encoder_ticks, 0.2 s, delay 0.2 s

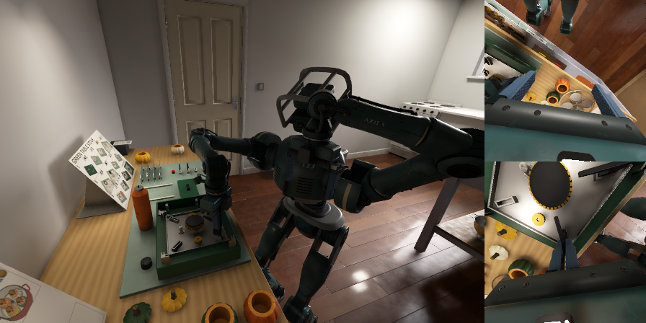R joints 107 20 -92 90 -74 93 138, 455 -39 139, 0 0 -100, -93 -38 0, 4. L joints 155 41 -111 106 142 -102 62, 309 171 327, 0 0 -100, 0 100 0, 110. Torso joints 313. Base. Camera 777 419 618, -62 -67 -42, -74 67 2
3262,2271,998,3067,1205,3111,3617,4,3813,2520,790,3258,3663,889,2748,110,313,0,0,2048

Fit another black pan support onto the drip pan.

3258,2267,993,3065,1202,3110,3617,0,3813,2519,790,3257,3662,889,2748,110,313,0,0,2048
